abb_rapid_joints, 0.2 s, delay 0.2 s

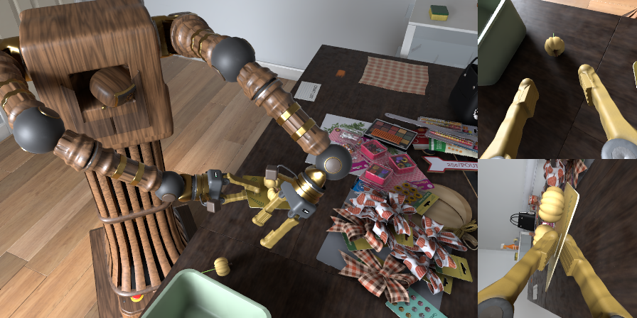R joints 91 -15 48 74 -64 28 -99, 444 289 84, 21 95 -22, -4 -21 -98, 0. L joints 107 3 -30 55 69 -86 37, 585 256 108, -2 -69 -73, -99 13 -10, 52. Torso joints 328. Camera 1084 17 787, -71 26 -65, 35 94 -1
T_ROB_R: MoveAbsJ [91.4,-14.6,47.5,74.3,-64.3,28.3,-99.0], vmax, fine, tool0;
T_ROB_R: g_MoveTo 0.0;
T_ROB_L: MoveAbsJ [106.7,3.5,-30.4,54.9,68.9,-86.1,36.7], vmax, fine, tool0;
T_ROB_L: g_MoveTo 52.4;
Set_torso [327.5];

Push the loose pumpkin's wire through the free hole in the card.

T_ROB_R: MoveAbsJ [91.2,-14.6,47.5,74.1,-64.4,28.4,-99.0], vmax, fine, tool0;
T_ROB_L: MoveAbsJ [103.3,-4.7,-28.9,54.9,72.0,-81.0,37.0], vmax, fine, tool0;
